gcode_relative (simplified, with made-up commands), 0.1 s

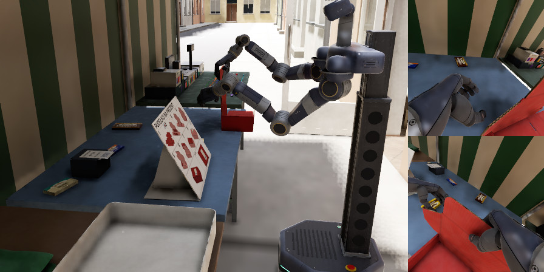R 594 -245 1055, -5 26 -97, 96 27 2, 0, tips 21 44 123, 16 55 125, 5 52 124, -12 48 121, -27 50 109. L 633 -67 976, 2 -76 -65, -100 -2 -1, 44, tips 16 -17 124, 21 -76 125, 4 -76 125, -13 -76 122, -27 -79 110. Base. Camera 319 1761 1398, 18 -93 -31, -98 -18 -1

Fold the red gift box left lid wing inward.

T2 G91 G1 X-9.5 Y0.8 Z0.1 A-0.2 B-0.1 C0.5 S44.9
